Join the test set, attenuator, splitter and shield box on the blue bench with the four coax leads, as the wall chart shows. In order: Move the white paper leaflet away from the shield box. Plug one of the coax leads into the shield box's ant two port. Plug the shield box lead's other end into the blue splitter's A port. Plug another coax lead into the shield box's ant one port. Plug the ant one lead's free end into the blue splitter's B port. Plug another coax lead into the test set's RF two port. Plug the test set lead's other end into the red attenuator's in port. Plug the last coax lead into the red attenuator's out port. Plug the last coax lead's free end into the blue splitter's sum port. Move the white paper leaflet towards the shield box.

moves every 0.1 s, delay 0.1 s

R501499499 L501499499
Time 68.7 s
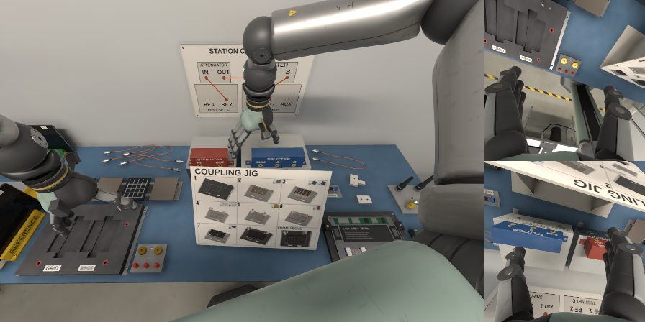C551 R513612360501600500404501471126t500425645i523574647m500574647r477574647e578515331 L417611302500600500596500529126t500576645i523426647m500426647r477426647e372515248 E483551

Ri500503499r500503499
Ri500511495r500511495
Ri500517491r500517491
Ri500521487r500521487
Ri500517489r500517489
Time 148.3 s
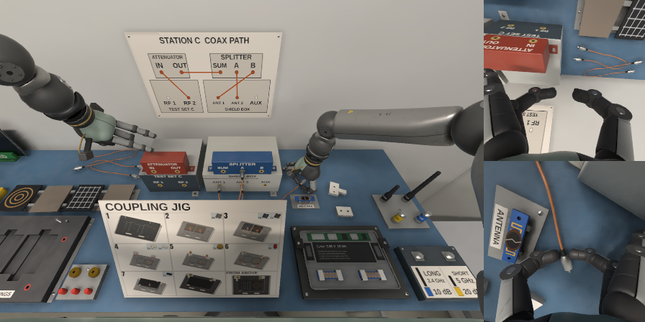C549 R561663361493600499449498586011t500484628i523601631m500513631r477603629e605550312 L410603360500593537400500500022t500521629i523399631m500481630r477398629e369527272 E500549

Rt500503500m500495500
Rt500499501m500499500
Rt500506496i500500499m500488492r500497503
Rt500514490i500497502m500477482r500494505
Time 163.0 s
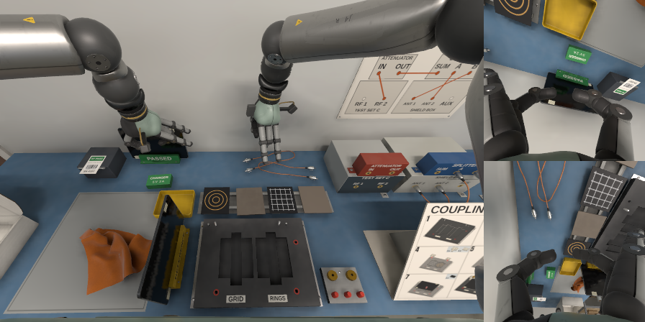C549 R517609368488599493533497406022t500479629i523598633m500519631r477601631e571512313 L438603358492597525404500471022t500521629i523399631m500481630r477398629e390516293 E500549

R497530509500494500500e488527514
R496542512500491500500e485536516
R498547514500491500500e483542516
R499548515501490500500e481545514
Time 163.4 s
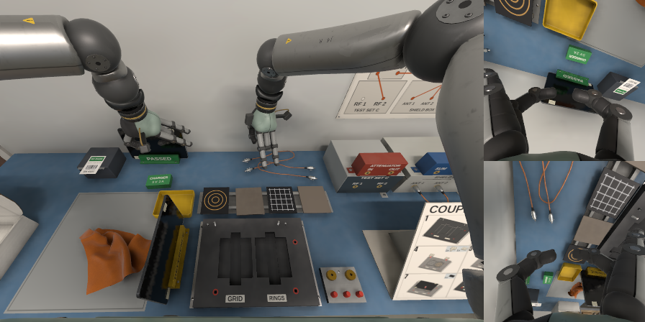C549 R515623372489599491543497410022t500479629i523598633m500519631r477601631e565526319 L437603358492597525404500471022t500521629i523399631m500481630r477398629e389516293 E500549

R499547514501490500500e478545511
R498543512501491500500e476544508
R498538511501493500500e475543505
R499532509501494500500e476538501
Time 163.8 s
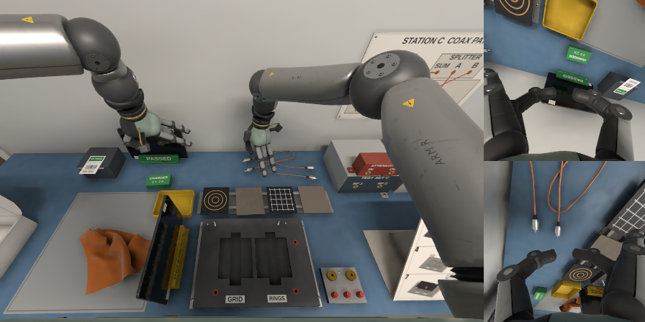C549 R514641378490599490554497416022t500479629i523598633m500519631r477601631e558540322 L437603358492597525404500471022t500521629i523399631m500481630r477398629e389516293 E500549

R500524506500495500500
R500512503
hold
R502499498
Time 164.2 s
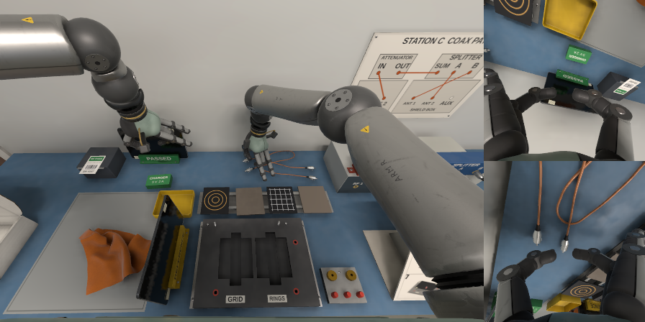C549 R514652382491599489560497420022t500479629i523598633m500519631r477601631e550551322 L437603358492597525404500471022t500521629i523399631m500481630r477398629e389516293 E500549

hold
hold
hold
R500499497
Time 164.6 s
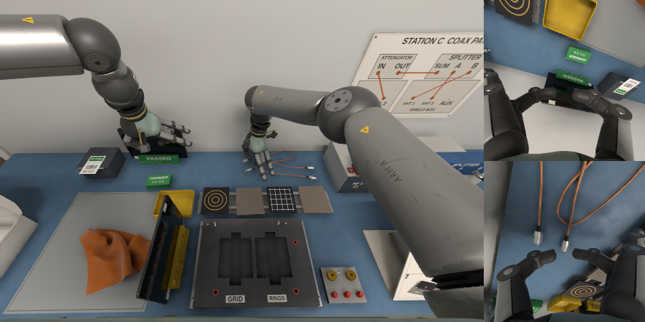C549 R514652382491599489560497420022t500479629i523598633m500519631r477601631e550551323 L437603358492597525404500471022t500521629i523399631m500481630r477398629e389516293 E500549

hold
hold
hold
R502504497498506500500m500499500r500502498
R502509496496512500500t500504498i500504497m500494497r500501499
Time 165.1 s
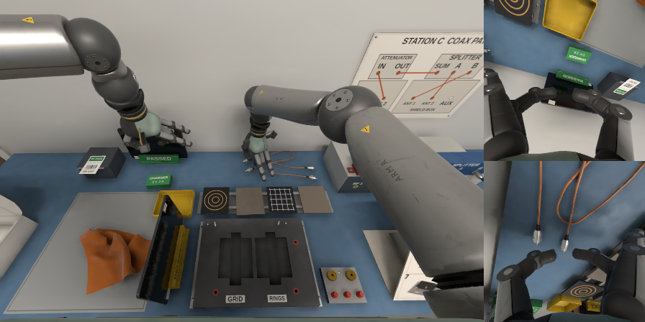C549 R514652381491599489560497420022t500479629i523598633m500519631r477601631e550551323 L437603358492597525404500471022t500521629i523399631m500481630r477398629e389516293 E500549

R502513495494516500500t500501500i500505496m500499500r500502498
R502513496494517500500t500503499m500496499r500502498
R501512495495515500500t500506497i500499500m500492496r500499501
R502510495496511500500t500500499i500501499m500499500r500502498
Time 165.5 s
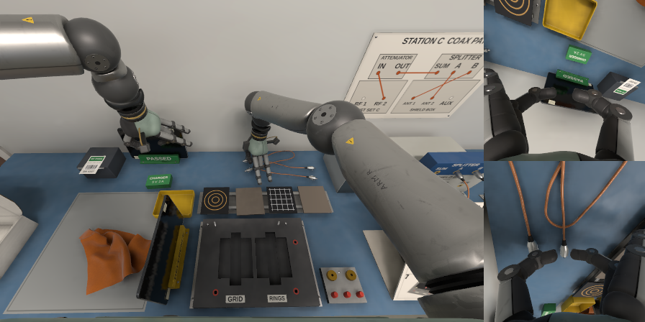C549 R514657380488598484541490409018t500481629i523601631m500516630r477600631e546559322 L437603358492597525404500471022t500521629i523399631m500481630r477398629e389516293 E500549

R502511496498507500500t500499501i500502498m500503502r500503497
R502510497t500498502
R501506497r500504496
Ri500504496r500502498
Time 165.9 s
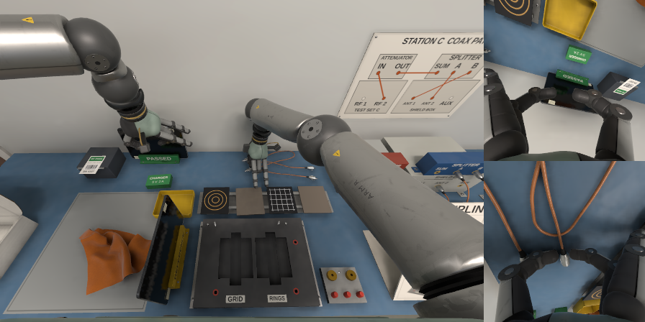C549 R514662380486597482530486406016t500482628i523600632m500516630r477601631e543565320 L437603358492597525404500471022t500521629i523399631m500481630r477398629e389516293 E500549

Rt500499501
Rr500502498
Ri500502498
Rt500500501m500499500
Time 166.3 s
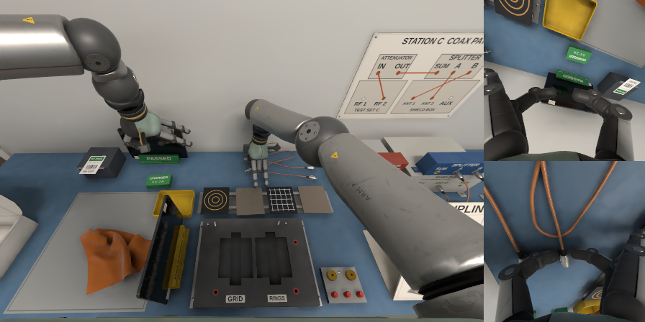C549 R514662380486597481530486406017t500482628i523600631m500517631r477602630e542565320 L437603358492597525404500471022t500521629i523399631m500481630r477398629e389516293 E500549

R502502496t500504501m500495500r500501499
hold
R502502496500500500500i500503497m500495500
Rt500503501m500495500
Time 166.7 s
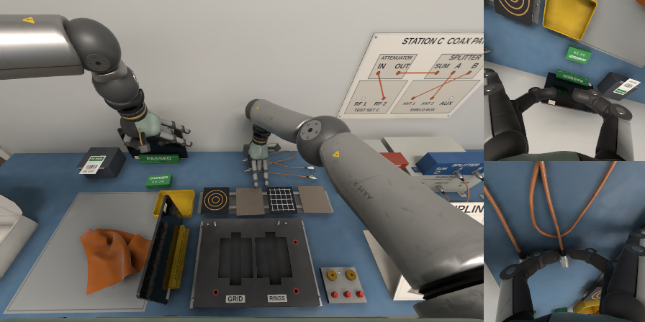C549 R514662380486597482530486406011t500485628i523599632m500514631r477602630e543565321 L437603358492597525404500471022t500521629i523399631m500481630r477398629e389516293 E500549

R501502497t500503501m500495500
Rt500499500m500497498
Rt500508495i500501499m500484489r500498501
Rt500515489i500499501m500474479r500495504
